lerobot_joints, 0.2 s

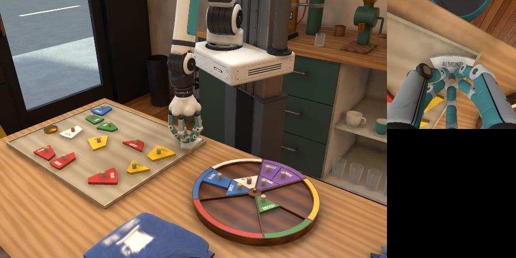R joints -36 26 136 10 17 -55, 344 227 45, -1 6 -100, 13 99 6, 25, tips 0 -21 147, 20 -6 147, 12 17 146, -12 16 147, -19 -6 147. Torso joints 758. Base. Camera 803 1179 637, -40 -79 -47, -88 47 -3
{"j1.pos": -36.5, "j2.pos": 25.5, "j3.pos": 135.7, "j4.pos": 10.1, "j5.pos": 17.3, "j6.pos": -55.5, "grip.pos": 16, "thumb_x.pos": 0.0, "thumb_y.pos": -20.6, "thumb_z.pos": 146.6, "index_x.pos": 19.6, "index_y.pos": -6.1, "index_z.pos": 146.6, "middle_x.pos": 12.1, "middle_y.pos": 16.7, "middle_z.pos": 146.3, "ring_x.pos": -12.0, "ring_y.pos": 16.4, "ring_z.pos": 146.8, "little_x.pos": -19.1, "little_y.pos": -6.4, "little_z.pos": 147.0, "t1.pos": 758.0, "forward.pos": 0.0, "left.pos": 0.0, "turn_left.pos": 0.0}

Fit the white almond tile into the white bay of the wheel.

{"j1.pos": -36.3, "j2.pos": 26.5, "j3.pos": 135.6, "j4.pos": 10.6, "j5.pos": 16.4, "j6.pos": -56.2, "grip.pos": 16, "thumb_x.pos": 0.0, "thumb_y.pos": -21.4, "thumb_z.pos": 146.6, "index_x.pos": 20.0, "index_y.pos": -6.3, "index_z.pos": 146.7, "middle_x.pos": 11.5, "middle_y.pos": 16.8, "middle_z.pos": 146.3, "ring_x.pos": -11.3, "ring_y.pos": 16.5, "ring_z.pos": 146.7, "little_x.pos": -19.0, "little_y.pos": -6.5, "little_z.pos": 147.0, "t1.pos": 758.1, "forward.pos": 0.0, "left.pos": 0.0, "turn_left.pos": 0.0}
